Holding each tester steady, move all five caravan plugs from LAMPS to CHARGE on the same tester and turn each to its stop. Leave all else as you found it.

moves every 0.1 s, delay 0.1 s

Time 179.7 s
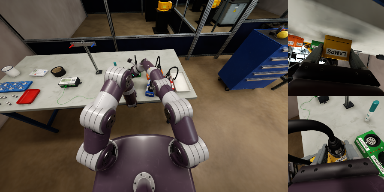C555 R459646405424564514519500598054e524599331 L465666381478550584403500474079e474570318

R501506499
R501507499
R500506499
R500506499
R500506499
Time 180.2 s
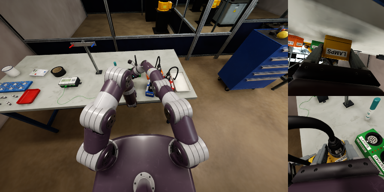C555 R459649405424564515520501598054e523601332 L465666382478550584403500474079e474570318

R501506499
R501506499 L500499499
hold
hold
R500504500500509499500
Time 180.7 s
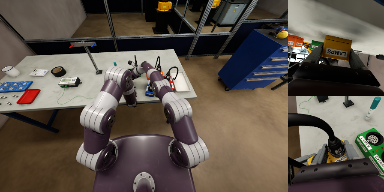C555 R459650405424563515519500598054e524601332 L464666382478550584403500474079e474570319

R500502501500519499500
R501502501500526499500
R502503501499529498500
R502503500499527498500
R502502500499522499500
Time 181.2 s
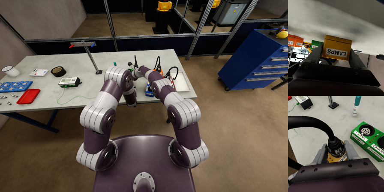C555 R459650406436563544557500582054e520588320 L464666382478550584403501474079e474570319

R502502499499513499500 L500499498500499501500
R502502499499505499512
hold
hold
R500498499500499499500
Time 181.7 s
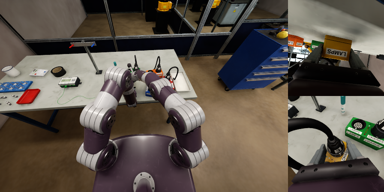C555 R460651406444563553569501572066e519586318 L464666382478550584403500474079e474570318

R500498498500498499500 L500499498
R500498498500492500500
R499499498500484500500
R499499498500478500500
R499499498500475501500
